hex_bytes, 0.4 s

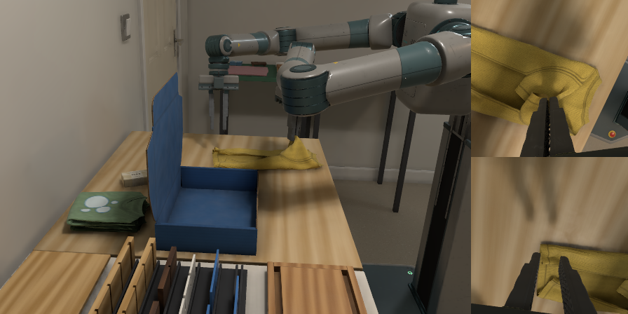R -44 469 1433, 1 97 -24, 100 -1 4, 29. L 192 467 1349, -1 99 10, 87 -4 49, 3. Base. Camera 557, 1 37 93, 100 -3 0

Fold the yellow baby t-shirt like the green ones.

7ED7EF8197FC8017EAC6490388A95484876E7FAF9C800800800
